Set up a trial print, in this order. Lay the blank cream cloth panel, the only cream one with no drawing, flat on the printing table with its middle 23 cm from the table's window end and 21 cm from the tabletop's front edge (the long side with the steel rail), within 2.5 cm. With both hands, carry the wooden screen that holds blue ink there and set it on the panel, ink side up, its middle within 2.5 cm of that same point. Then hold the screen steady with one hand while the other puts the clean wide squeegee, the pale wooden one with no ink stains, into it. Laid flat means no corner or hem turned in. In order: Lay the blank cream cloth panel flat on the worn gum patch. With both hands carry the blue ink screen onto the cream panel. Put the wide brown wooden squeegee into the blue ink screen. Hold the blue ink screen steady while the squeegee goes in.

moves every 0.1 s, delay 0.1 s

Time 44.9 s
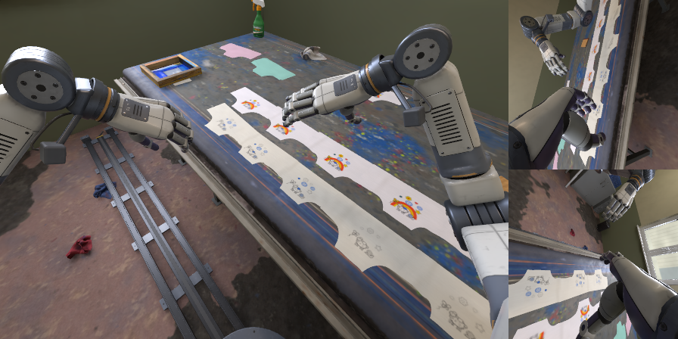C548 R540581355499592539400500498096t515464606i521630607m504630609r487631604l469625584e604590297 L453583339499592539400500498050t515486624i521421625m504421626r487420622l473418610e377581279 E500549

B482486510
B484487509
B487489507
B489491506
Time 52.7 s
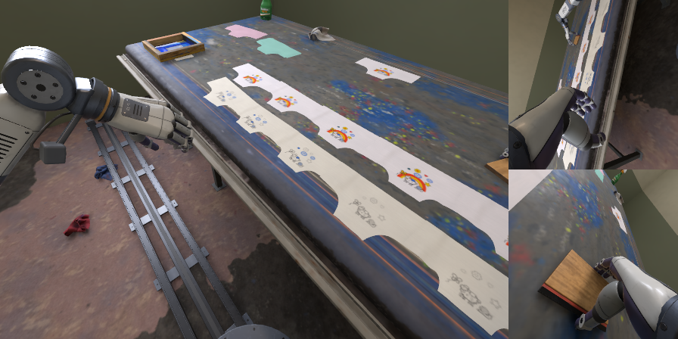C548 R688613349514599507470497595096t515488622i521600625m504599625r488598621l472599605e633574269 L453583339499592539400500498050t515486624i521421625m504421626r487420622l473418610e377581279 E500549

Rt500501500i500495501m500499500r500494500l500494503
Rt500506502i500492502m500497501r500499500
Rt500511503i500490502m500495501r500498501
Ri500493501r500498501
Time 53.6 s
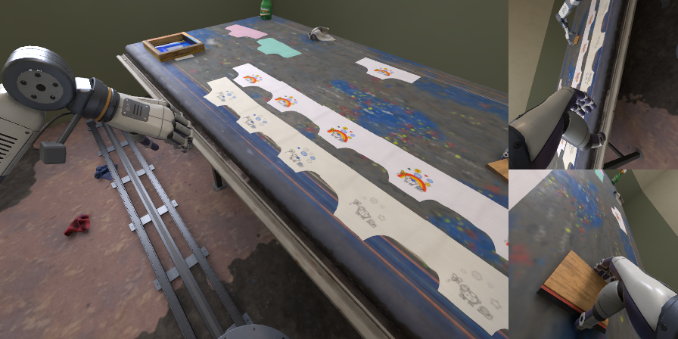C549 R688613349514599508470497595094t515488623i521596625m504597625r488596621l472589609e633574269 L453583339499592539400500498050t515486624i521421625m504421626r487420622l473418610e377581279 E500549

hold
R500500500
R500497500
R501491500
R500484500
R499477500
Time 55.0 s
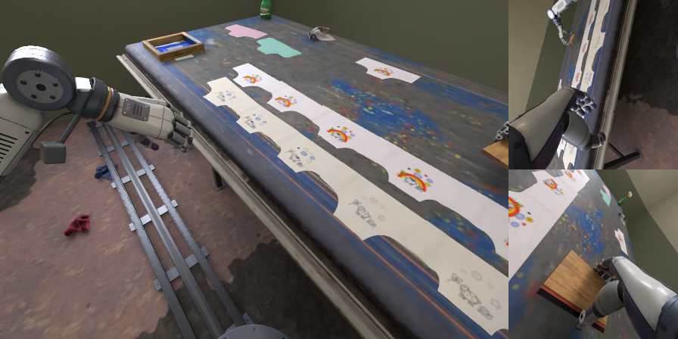C549 R663597351513598513450495586093t515488623i521596625m504596625r488595621l472589609e635578259 L453583339499592539400500498050t515486624i521421625m504421626r487420622l473418610e377581279 E500549

R446497504502486500500
R446497505501486500500
R446496505502487500500
R446496505502487500500
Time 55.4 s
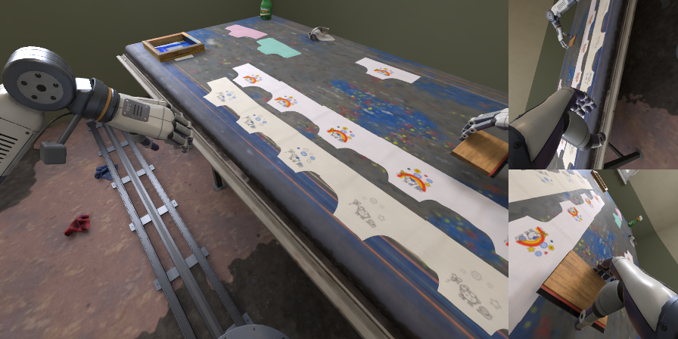C549 R644596353512598517436494577093t515488623i521596625m504596625r488595621l472589609e634583258 L453583339499592539400500498050t515486624i521421625m504421626r487420622l473418610e377581279 E500549

R446496504502486499500
R446496504502486499500
R446496504502486499500
R446496505502487499500
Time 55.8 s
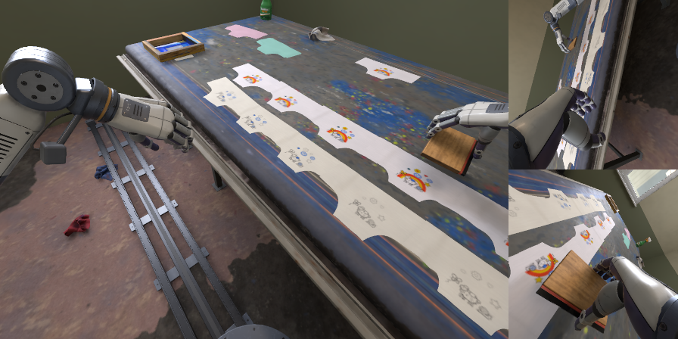C549 R622594355510597522423493563093t515488623i521596625m504596625r488595621l472589609e631587261 L453583339499592539400500498050t515486624i521421625m504421626r487420622l473418610e377581279 E500549

R446496505502487498500
R446496504502486498500
R447496504502486498500t498515504r501498501
R446496504502487498500
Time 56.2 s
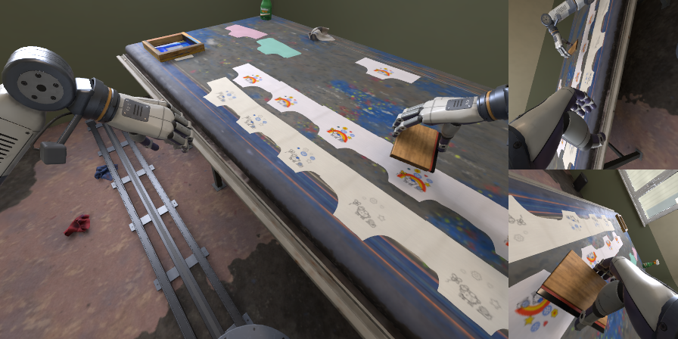C549 R600593357508596526412494547093t515488623i521596625m504596625r488595621l472589609e627590269 L453583339499592539400500498050t515486624i521421625m504421626r487420622l473418610e377581279 E500549

R446496505502487498500
R447496504503487498500t500515504r500499500
R446496504503487498500
R447496504503487497500
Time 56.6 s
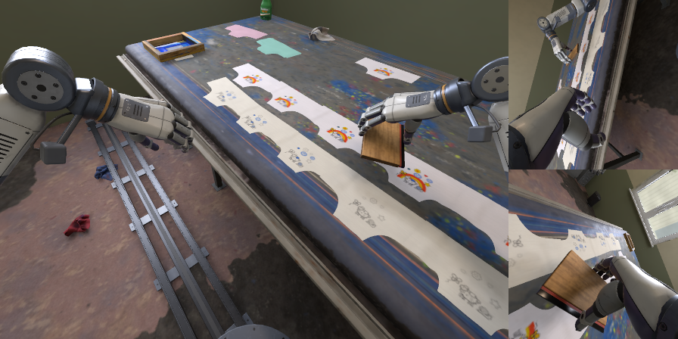C549 R578591359506595531405496530093t514488623i521596625m504596625r488595622l472589609e620592278 L453583339499592539400500498050t515486624i521421625m504421626r487420622l473418610e377581279 E500549

R446495505502487497500
R447496505502487497500
R448496504503487497500
R455497503503489497500
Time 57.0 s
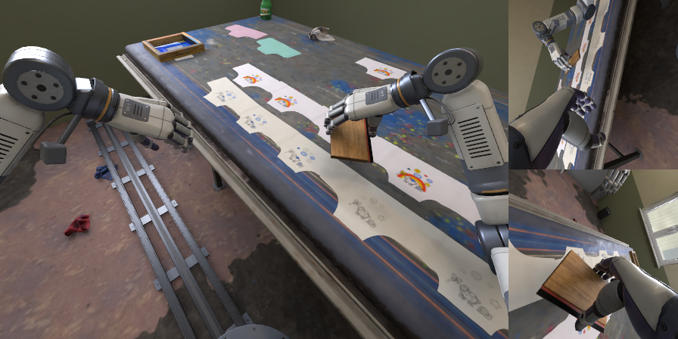C549 R554589361504593536400501510093t514488623i521596625m504596625r488595622l472589609e610592290 L453583339499592539400500498050t515486624i521421625m504421626r487420622l473418610e377581279 E500549

R463497502502491498500
R475498502501494499500
R485498501501496499500
R493499501
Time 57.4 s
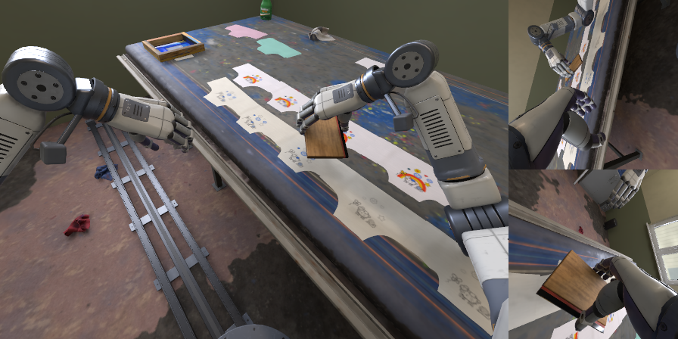C549 R542588362503592538400503500093t514488623i521596625m504596625r488595622l472589609e604591296 L453583339499592539400500498050t515486624i521421625m504421626r487420622l473418610e377581279 E500549

Rt501515504i499491501
hold
hold
B501500500
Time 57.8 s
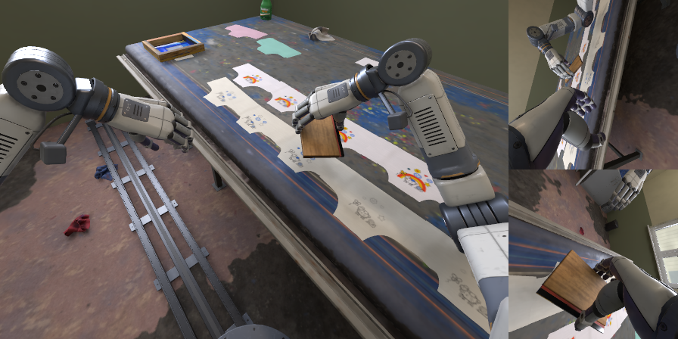C549 R542588362503592538400504500093t515488623i521596625m504596625r488595622l472589609e603591296 L453583339499592539400500498050t515486624i521421625m504421626r487420622l473418610e377581279 E500549

B503502499
R500500500 B505504497
B507506496
B510508494
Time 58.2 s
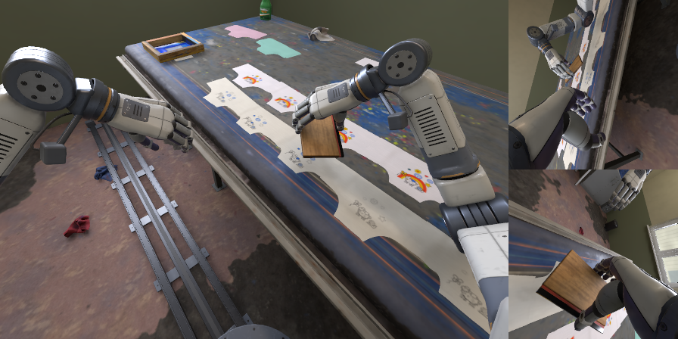C549 R541588362503592538400503500093t515488623i521596625m504596625r488595622l472589609e603591296 L453583339499592539400500498050t515486624i521421625m504421626r487420622l473418610e377581279 E500549

B513510493
B516512492
B518514491
B520517489
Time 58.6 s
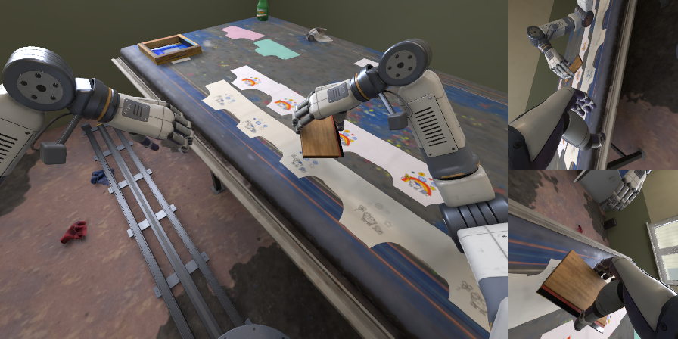C549 R541588362503592538400503500093t515488623i521596625m504596625r488595622l472589609e603591297 L453583339499592539400500498050t515486624i521421625m504421626r487420622l473418610e376581280 E500549

Rt498514504 B523519488
B525521487
B527523485
Rt501513503i500492501m500495500r500498500l500504499 B529526484
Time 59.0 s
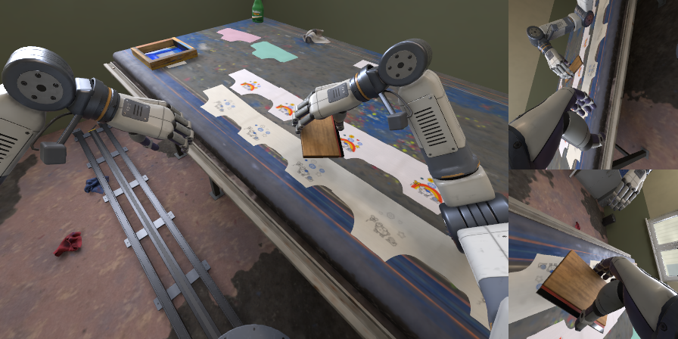C549 R541588362503592538400503500080t514496625i520590626m504593625r488594622l472589609e602591297 L453583339499592539400500498050t515486624i521421625m504421626r487420622l473418610e376581281 E500549

Rt501506501m500497500l500505498 B530528483
Rt501494498i501506500m500502500r499500500 B499499501
Rt500494498
hold
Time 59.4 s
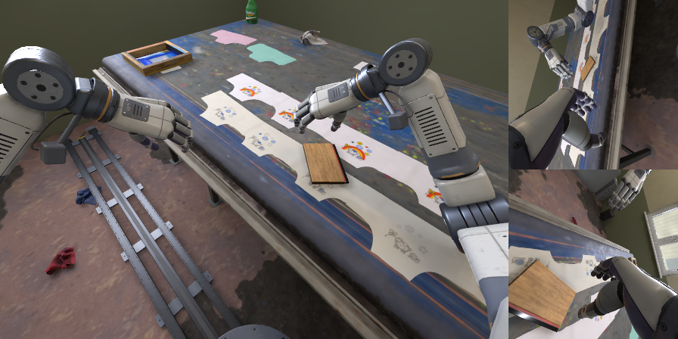C549 R542590360504593537400505500074t515501626i521590626m504591626r488593622l473592608e607591292 L454585338500593537400501498050t515486624i521421625m504421626r487420622l473418610e381581273 E500549

Rt500500499
Rt500503500
Ri500499500m500499500
Rt501507501i500496500m500497500
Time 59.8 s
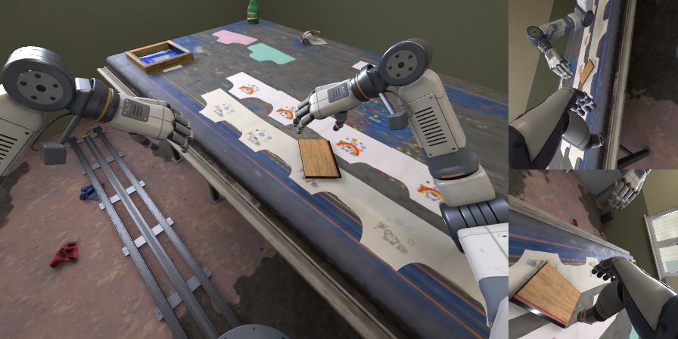C549 R542589361503593538400504500078t515500625i521593626m504593625r487594622l473591608e604591295 L454584338500592538400500498050t515486624i521421625m504421626r487420622l473418610e378581277 E500549

Rt501511501i500494500m500496500
Ri500494500
Rt500508500
Rt500506499
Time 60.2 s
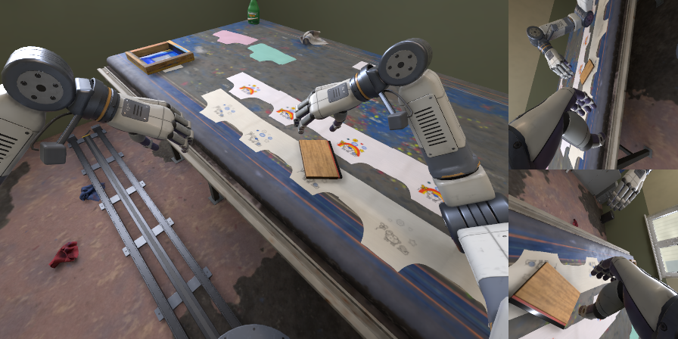C549 R542588362503592538400503500063t516510626i521587626m504589626r487594622l473591608e603591296 L453583339499592539400500498050t515486624i521421625m504421626r487420622l473418610e377581279 E500549

hold
hold
hold
hold
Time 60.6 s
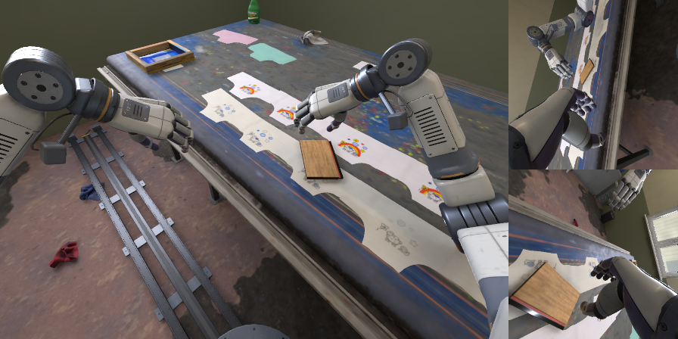C549 R541588362503592538400503500058t516515625i521586626m504589626r487594622l473592608e603591297 L453583339499592539400500498050t515486624i521421625m504421626r487420622l473418610e377581279 E500549

hold
Rt499486500i500507500m500504500
hold
hold
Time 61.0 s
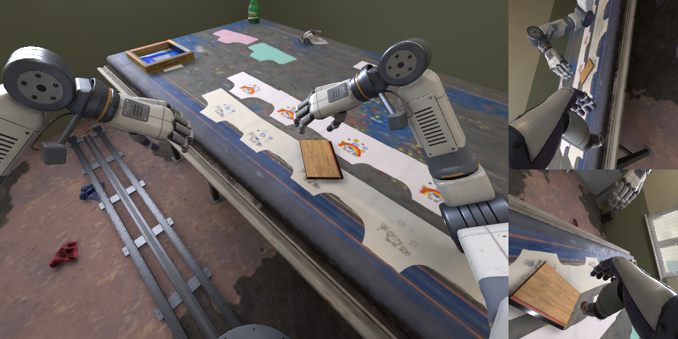C549 R542588362503592538400503500071t515505625i521591626m504592626r487594622l473592608e603591296 L453583339499592539400500498050t515486624i521421625m504421626r487420622l473418610e377581279 E500549

Rt500498499m500499499r500499500l500498501
R501501500499500500500t500503500i500497500m500495500r500495500l500497501
R502503500497500501500t501500500i500501500m500499500r500497500l499501500
R504506501495500501500t500505500i500497500m500498500
